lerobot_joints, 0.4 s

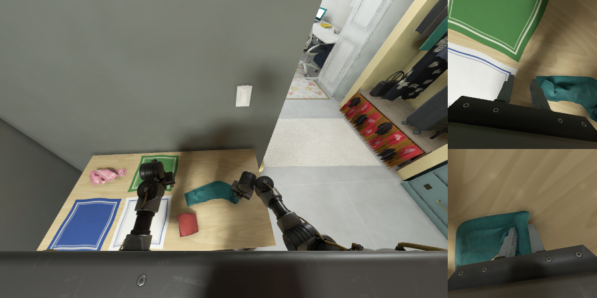R joints 13 1 -23 74 -43 -74 94, 440 -82 797, 7 11 -99, -47 -88 -13, 25. L joints 2 3 -2 104 11 -98 4, 450 292 902, 14 3 -99, 22 -97 0, 33. Torso joints 943. Base. Head 0 52. Camera 124 0 1632, 61 0 -79, 0 -100 0
{"right_j1.pos": 12.5, "right_j2.pos": 1.4, "right_j3.pos": -23.0, "right_j4.pos": 73.8, "right_j5.pos": -43.5, "right_j6.pos": -74.5, "right_j7.pos": 93.6, "right_grip.pos": 23, "left_j1.pos": 2.4, "left_j2.pos": 3.4, "left_j3.pos": -1.6, "left_j4.pos": 103.7, "left_j5.pos": 10.6, "left_j6.pos": -98.3, "left_j7.pos": 4.3, "left_grip.pos": 30, "t1.pos": 943.5, "forward.pos": 0.0, "left.pos": 0.0, "turn_left.pos": 0.0, "pan.pos": 0.0, "tilt.pos": 52.1}

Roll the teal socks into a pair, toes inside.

{"right_j1.pos": 13.9, "right_j2.pos": 0.9, "right_j3.pos": -24.6, "right_j4.pos": 71.4, "right_j5.pos": -41.8, "right_j6.pos": -73.7, "right_j7.pos": 93.2, "right_grip.pos": 7, "left_j1.pos": 2.5, "left_j2.pos": 3.5, "left_j3.pos": -1.7, "left_j4.pos": 103.6, "left_j5.pos": 10.6, "left_j6.pos": -98.4, "left_j7.pos": 4.4, "left_grip.pos": 30, "t1.pos": 943.1, "forward.pos": 0.0, "left.pos": 0.0, "turn_left.pos": 0.0, "pan.pos": 0.0, "tilt.pos": 52.1}
